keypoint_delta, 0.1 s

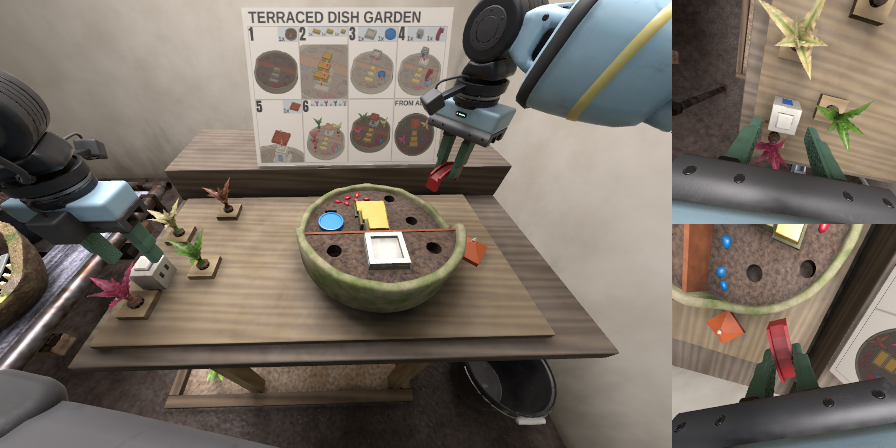R 218 240 381, 2 100 1, -57 1 82, 21. L -316 283 207, 0 100 0, 100 0 3, 54. Base. Head 9 46. Camera 378, 0 72 69, 100 0 0

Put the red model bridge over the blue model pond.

R464486488498499508500499488 L500500500 B500500500
